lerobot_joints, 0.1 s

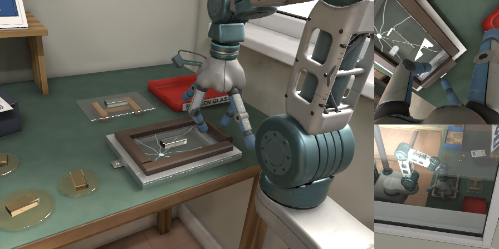R joints 0 0 -12 128 0 63 84, 483 -2 844, 1 0 -100, 10 -99 0, 40, tips 0 -29 158, 124 0 139, 0 30 157, -124 0 139. Torso joints 424. Camera -89 386 1203, 77 -43 -47, -45 -89 8
{"j1.pos": 0.2, "j2.pos": 0.0, "j3.pos": -11.5, "j4.pos": 127.8, "j5.pos": 0.3, "j6.pos": 63.4, "j7.pos": 83.5, "grip.pos": 25, "thumb_x.pos": 0.0, "thumb_y.pos": -29.3, "thumb_z.pos": 157.6, "index_x.pos": 123.6, "index_y.pos": 0.0, "index_z.pos": 138.5, "middle_x.pos": 0.0, "middle_y.pos": 29.6, "middle_z.pos": 157.5, "ring_x.pos": -123.6, "ring_y.pos": 0.0, "ring_z.pos": 138.5, "t1.pos": 423.6}

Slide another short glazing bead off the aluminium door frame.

{"j1.pos": 0.1, "j2.pos": 0.0, "j3.pos": -11.7, "j4.pos": 127.7, "j5.pos": 0.3, "j6.pos": 63.6, "j7.pos": 83.6, "grip.pos": 20, "thumb_x.pos": 0.0, "thumb_y.pos": -26.2, "thumb_z.pos": 157.6, "index_x.pos": 123.6, "index_y.pos": 0.0, "index_z.pos": 137.9, "middle_x.pos": 0.0, "middle_y.pos": 26.9, "middle_z.pos": 157.5, "ring_x.pos": -123.6, "ring_y.pos": 0.0, "ring_z.pos": 137.9, "t1.pos": 423.6}
